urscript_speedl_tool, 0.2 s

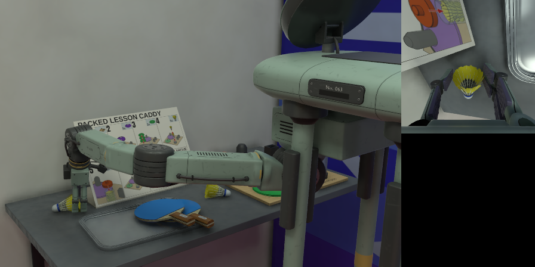R -393 605 1432, -15 94 30, 28 34 -90, 62. Base. Camera 643, 0 26 97, 100 0 0

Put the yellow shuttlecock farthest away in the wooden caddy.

speedl(in_tool([-0.001, -0.039, -0.120, 0.00, 0.00, 0.00]), a=5)
rq_move(135)
set_base([0.000, 0.000, 0.00])
